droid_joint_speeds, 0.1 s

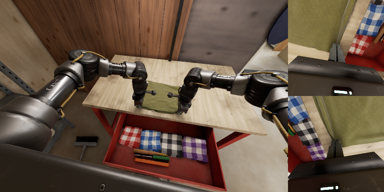R joints 83 16 -107 83 -71 -4 67, 540 -143 837, 0 0 -100, 100 1 0, 3. L joints 84 13 -108 82 -71 -4 70, 539 118 838, 0 0 -100, -100 0 0, 2. Torso joints 768. Base. Camera 126 14 1459, 63 12 -77, 18 -98 0

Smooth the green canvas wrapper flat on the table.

[-0.01, -0.02, 0.00, -0.05, 0.01, 0.01, -0.02, 0.95, -0.01, -0.01, -0.01, -0.08, 0.02, 0.02, -0.06, 1.00, 0.000, 0.000, 0.000, 0.00]
